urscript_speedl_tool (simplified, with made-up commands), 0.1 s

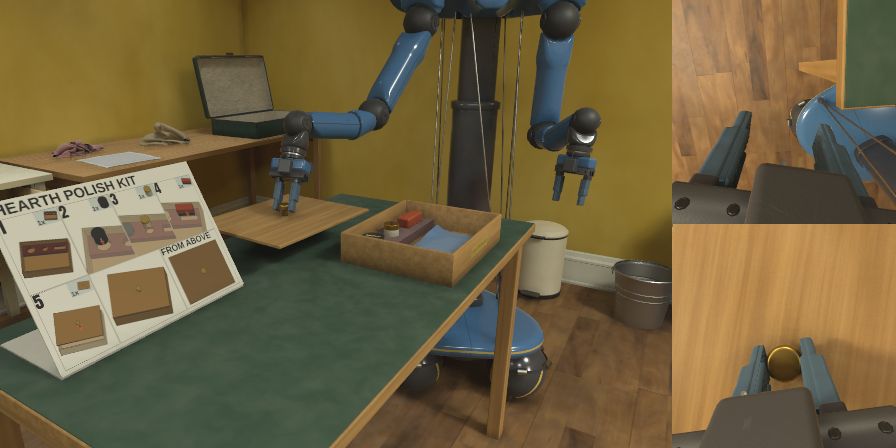R -135 370 1302, -15 88 -45, -95 0 31, 31. L 668 397 1460, -14 98 -14, -68 0 73, 60. Base. Camera 1245, 0 31 95, 100 1 0

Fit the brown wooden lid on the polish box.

right: speedl(in_tool([-0.012, -0.212, -0.083, 0.04, 0.01, -0.02]), a=5)
right: rq_move(202)
left: speedl(in_tool([0.000, 0.000, 0.000, 0.00, 0.00, 0.00]), a=5)
left: rq_move(93)
set_base([0.000, 0.000, 0.00])
